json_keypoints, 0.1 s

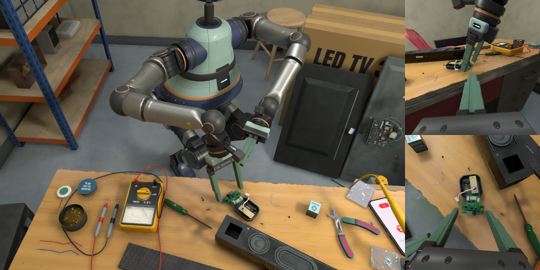R 556 -370 753, 41 -5 -91, -12 -99 0, 68. L 508 -272 765, 36 -91 -23, -93 -37 1, 0. Camera 868 -744 1521, -51 44 -74, 65 76 0
{"right": {"points": [506.2, -364.5, 862.2, 561.0, -326.5, 753.2, 550.7, -413.5, 752.9]}, "left": {"points": [465.3, -163.0, 791.8, 498.6, -275.5, 764.6, 517.2, -268.2, 764.5]}}

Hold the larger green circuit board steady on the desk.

{"right": {"points": [508.7, -364.6, 856.0, 564.2, -327.2, 747.1, 554.0, -414.2, 747.3]}, "left": {"points": [465.2, -163.0, 791.8, 497.9, -275.8, 764.7, 517.8, -268.0, 764.5]}}
